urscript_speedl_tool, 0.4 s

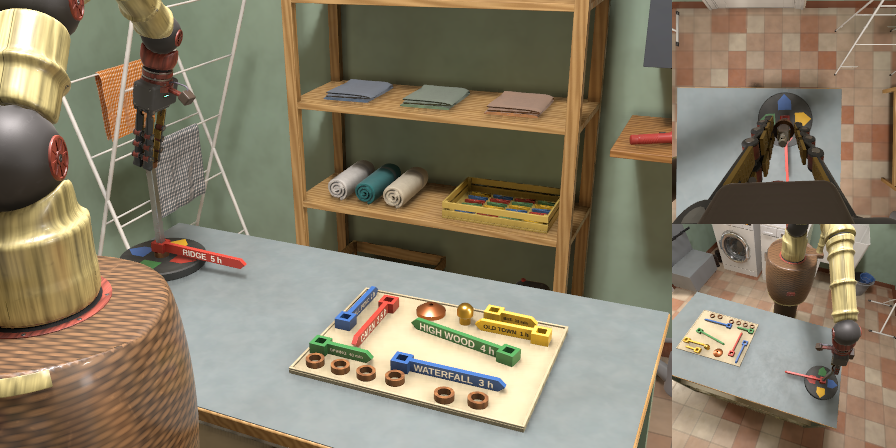R -430 536 1677, -23 97 10, 41 1 91, 32. Base. Camera 1619, -2 39 92, 100 4 0

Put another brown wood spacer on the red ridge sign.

speedl(in_tool([-0.053, 0.000, 0.150, 0.00, 0.37, 0.00]), a=5)
rq_move(199)
set_base([0.000, 0.000, 0.000])
